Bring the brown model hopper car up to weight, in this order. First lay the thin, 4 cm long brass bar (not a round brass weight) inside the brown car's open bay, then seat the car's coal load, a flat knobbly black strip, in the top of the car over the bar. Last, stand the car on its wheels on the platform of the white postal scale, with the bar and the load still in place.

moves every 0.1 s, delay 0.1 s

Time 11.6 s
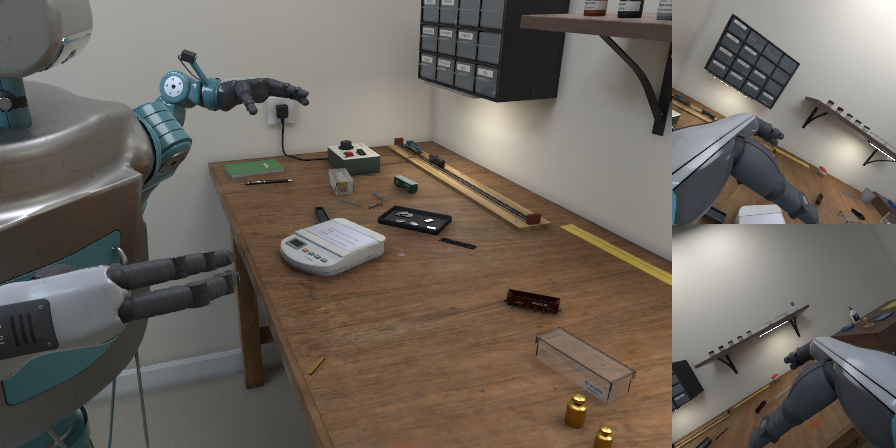C523 R466553353541520589590477464096t515488623i521606624m504606625e378606310 L472550521565520426424511436096t515512623i521394624m504394625e387604518

hold
Lm500502500
Li498500500m500519499
Li496500500m500544485
Li495500500m501555462
Lm502540457
Li498500500m502517470
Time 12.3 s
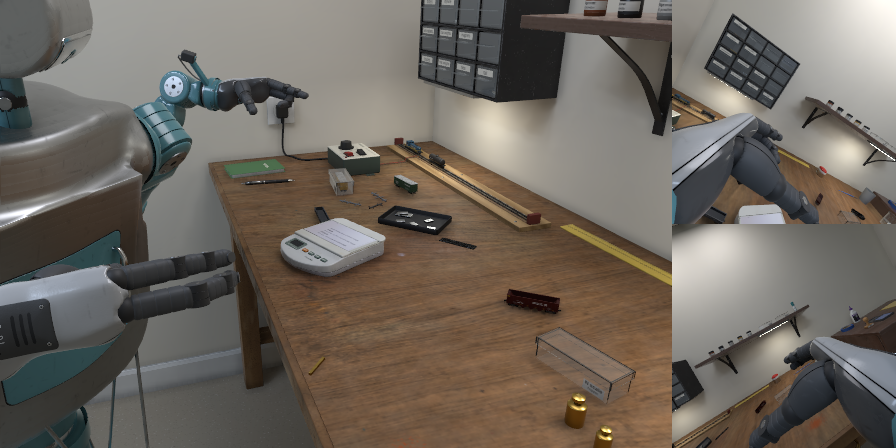C523 R466553353541520589590477464096t515488623i521606624m504606625e378606310 L472550521565520426424511436080t515512623i517394624m504440609e387604518

hold
Lm500501494
Lm500500495
L501500499
L504500497501502500500
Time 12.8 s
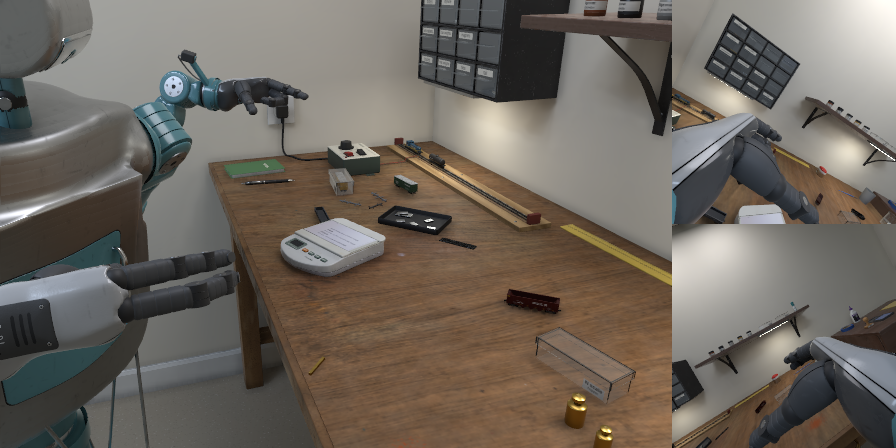C523 R466553353541520589590477464096t515488623i521606624m504606625e378606310 L472550521565520426424511436072t515512623i516395624m506457575e387604518

L510500494503505501500
L517501490506508501500
L523501484508511501500
L528502478510514502500e526491525
L532504472512516503500e533487528
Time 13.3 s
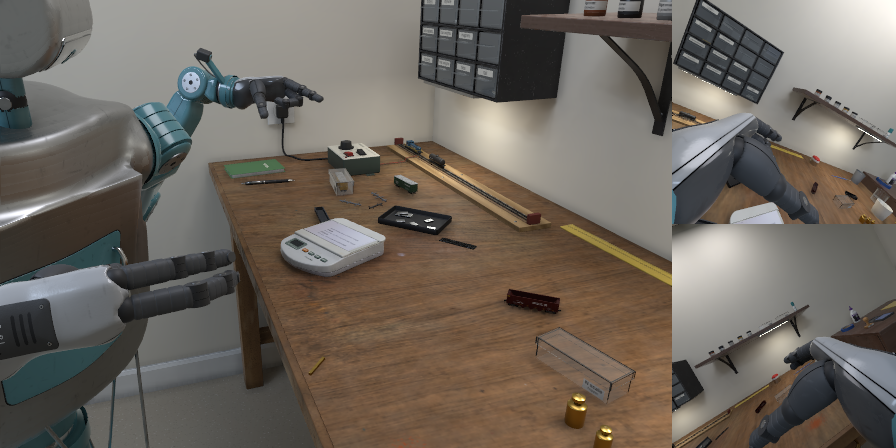C523 R466553353541520589590477464096t515488623i521606624m504606625e378606310 L480550515553529420415515449072t515512623i516394624m506456574e392601524

L534506466514518503500e537482529
L534509461516519503500e540478528
L532512457518520503500e544476525
L529516453519521504500e547472522
L525520452520521504500e547470518
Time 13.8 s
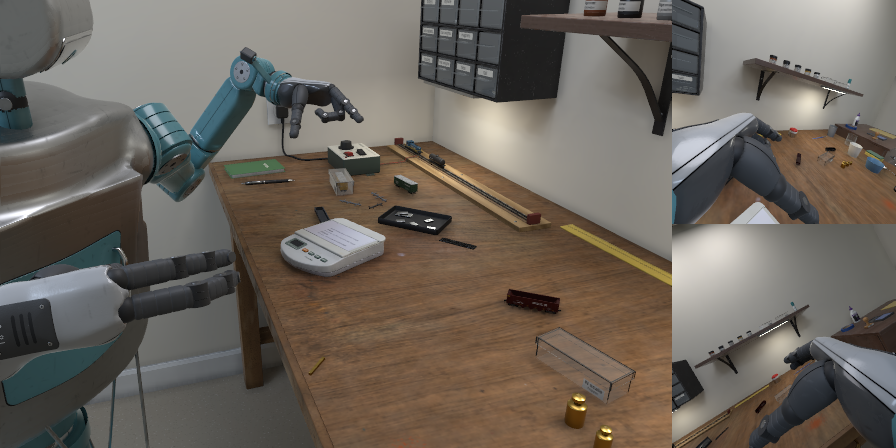C523 R466553353541520589590477464096t515488623i521606624m504606625e378606310 L497556495521555419402518487072t515512623i516394624m506456574e413591540

L520523454520521504500e547470513
L515525457519520503500e545472507
L511526461519518503500
L507525466518516502500
L504524472515515502500
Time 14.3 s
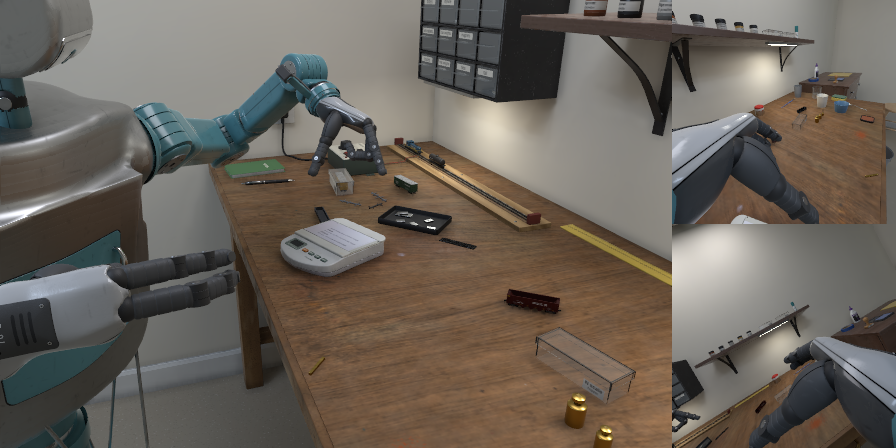C523 R466553353541520589590477464096t515488623i521606624m504606625e378606310 L505570473489581442404507528072t515512623i516394624m506456574e437575546

L502520479512512502500
L500516485510509501500
L500511490507506500500
L500506495503503500500
hold
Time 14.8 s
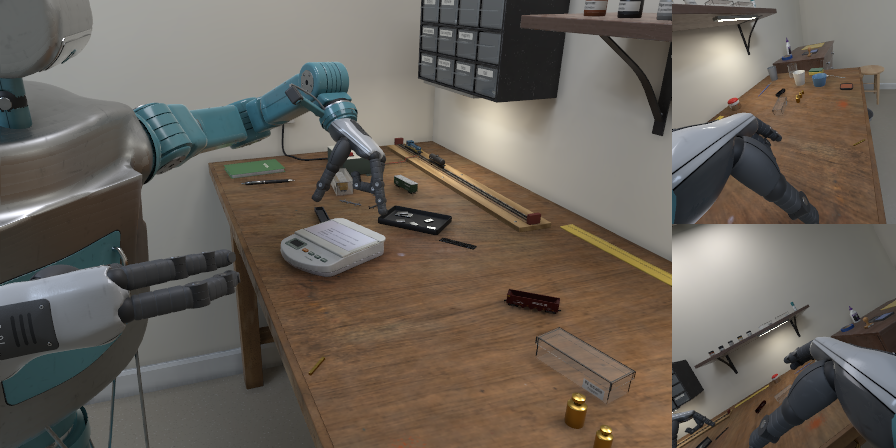C523 R466553353541520589590477464096t515488623i521606624m504606625e378606310 L505579465478589461411497545072t515512623i516394624m506456574e450565545

L500500500500500500500
hold
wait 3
L500501500e502504498
L500502499499499501500e502506498
L501503498e501505499
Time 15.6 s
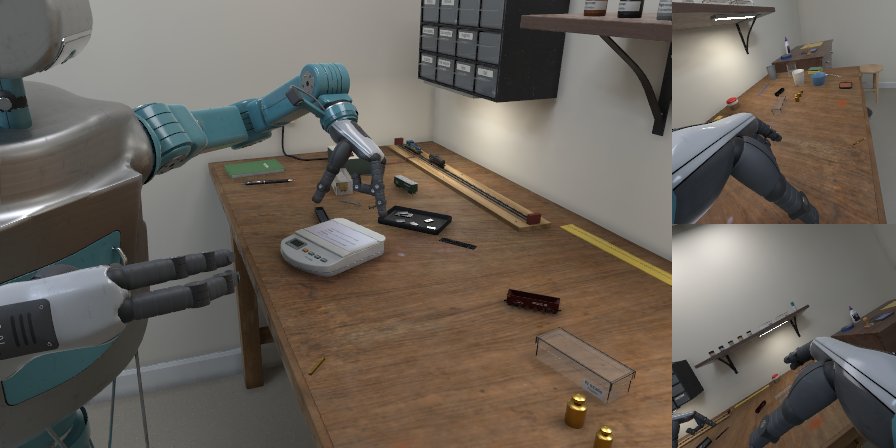C523 R466553353541520589590477464096t515488623i521606624m504606625e378606310 L505580464477590462411497546072t515512623i516394624m506456574e451565545

L501504497499499501500e501505499
L501504496498498502500e502506498
L501505495498498502500e502507498
L502506494498498502500e504509497
L502507493498498502500e505510496
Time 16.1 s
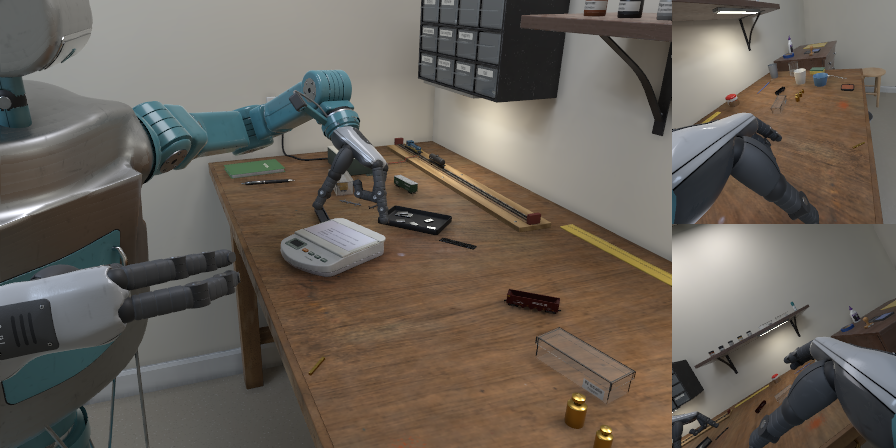C523 R466553353541520589590477464096t515488623i521606624m504606625e378606310 L506582462476588458410496543072t515512623i516394624m506456574e452568544

L502508491497498503500e505512495
L501507489497498503500e506510495
L500507487497498503500e508511493
L501508484497498503500e509511493
L501507483497499502500e510510492
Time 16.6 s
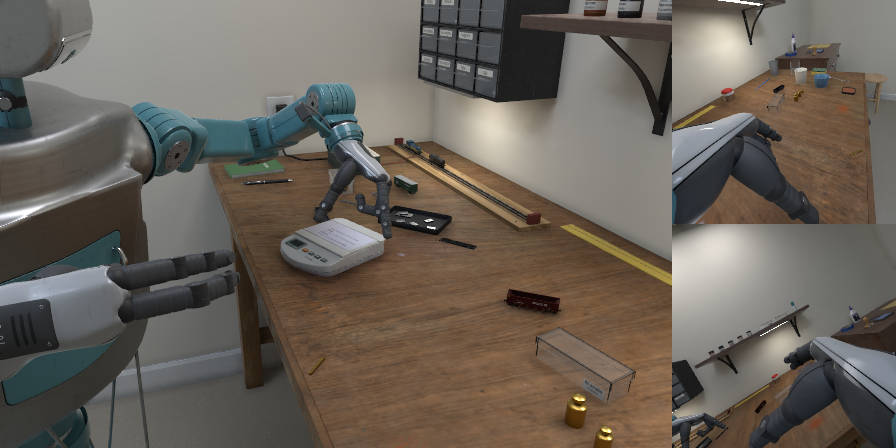C523 R466553353541520589590477464096t515488623i521606624m504606625e378606310 L507586456473584453409493540072t515512623i516394624m506456574e455574541

L500507481498500502500e512511490
L499506479498500502500e513510489
L498506477498500502500e514509489
L498506476498500502500e515509487
L497504475498501502500e517507485
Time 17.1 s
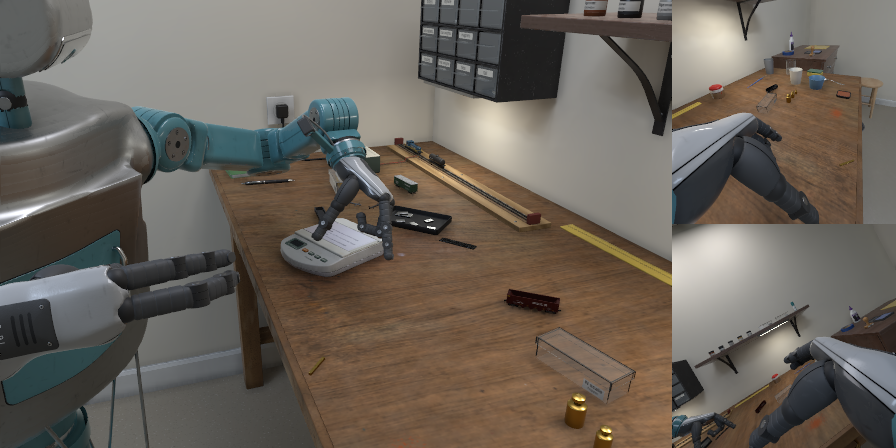C523 R466553353541520589590477464096t515488623i521606624m504606625e378606310 L506590445469581450409491540072t515512623i516394624m506456574e462579536

L496503474499502501500e518504486
L495503474500502501500e518502485
L495503474500502500500e518499484
L494502474501502499500e518497485
L494502475501502499500e518495485
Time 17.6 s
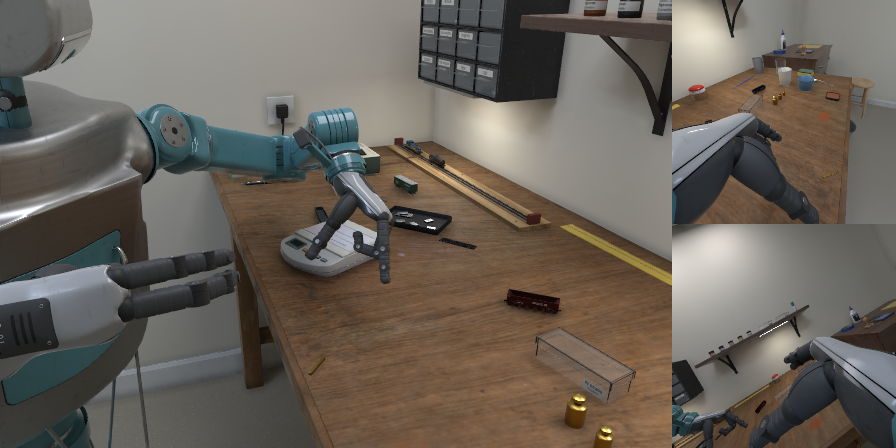C523 R466553353541520589590477464096t515488623i521606624m504606625e378606310 L504591431466580451411489544072t515512623i516394624m506456574e472580528

L494501477502502498500e518492485
L494502479503502498500e517490486
L494502480503502497500e516487487
L495502483503502496500e514486488
L496502485504501496500e514485487
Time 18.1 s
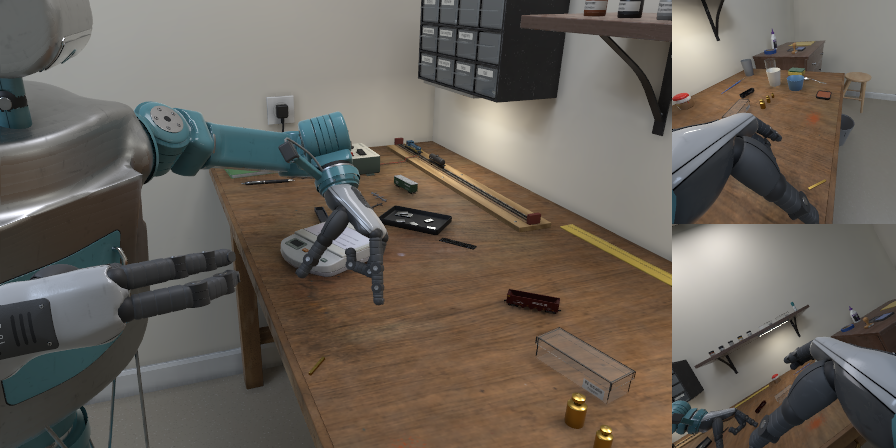C523 R466553353541520589590477464096t515488623i521606624m504606625e378606310 L501592419468584456412491547072t515512623i516394624m506456574e482576520

L497502487504501496500e512484489
L498502490504500495500e510483490
L499502493504500495500e509483492
L500502494504500496500e508483492
L501502495504499496500e507484493
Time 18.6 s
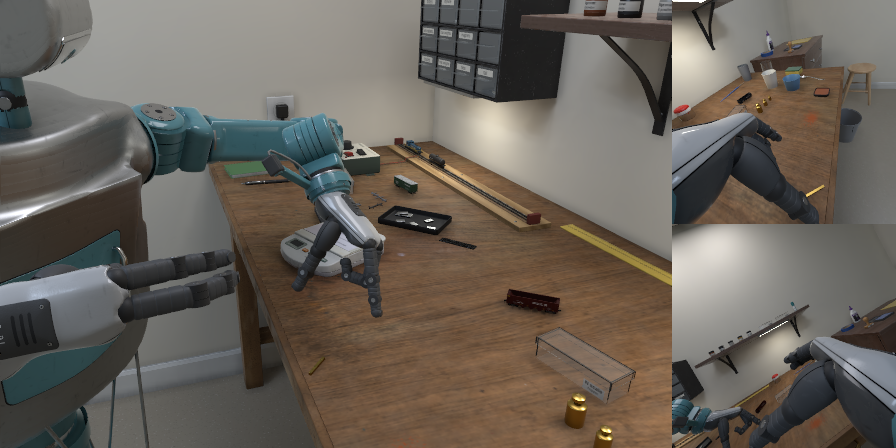C523 R466553353541520589590477464096t515488623i521606624m504606625e378606310 L500594413475590464412494547072t515512623i516394624m506456574e488567515

L502501497504499495500e506484493
L502501499504499495500e504485495
L503501499503499496500e503487496
L503501500503499496500e503488497
L503502500502499497500
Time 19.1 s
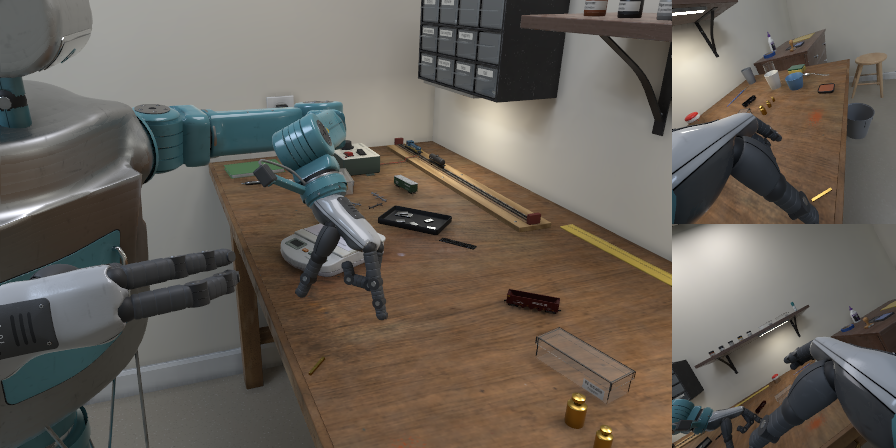C523 R466553353541520589590477464096t515488623i521606624m504606625e378606310 L502595412482594469411498545072t515512623i516394624m506456574e491559512

L503501500502499498500e501491498
L502500501502499498500e501491499
Le500494500
hold
hold
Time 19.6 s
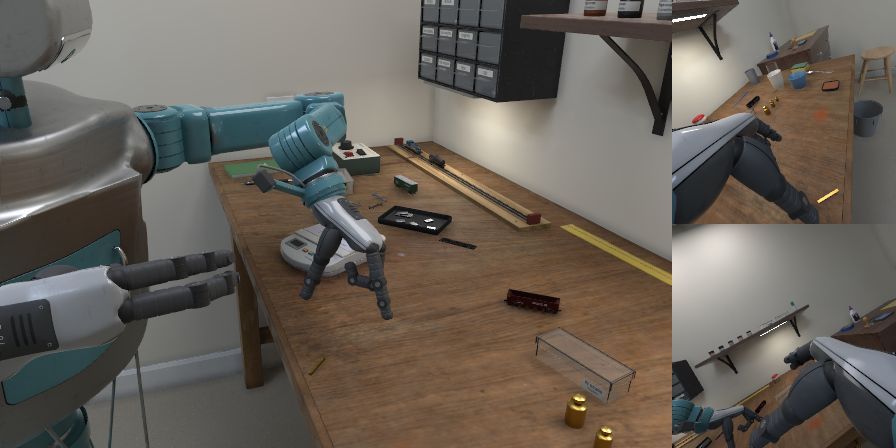C523 R466553353541520589590477464096t515488623i521606624m504606625e378606310 L503595413486595472410500543072t515512623i516394624m506456574e492555511

L500500501
hold
hold
L498503500t500497501i500502501
L496506500t500492501i500508501
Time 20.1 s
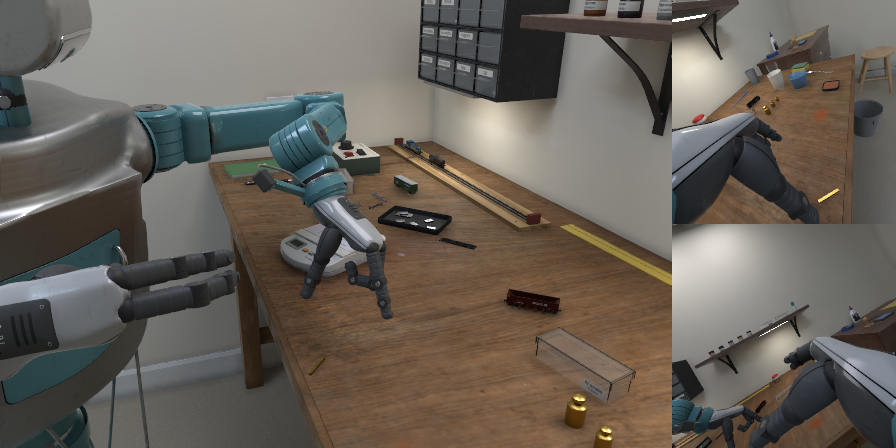C523 R466553353541520589590477464096t515488623i521606624m504606625e377606310 L503595413486595472410500543072t515512623i516395624m506456574e492555511

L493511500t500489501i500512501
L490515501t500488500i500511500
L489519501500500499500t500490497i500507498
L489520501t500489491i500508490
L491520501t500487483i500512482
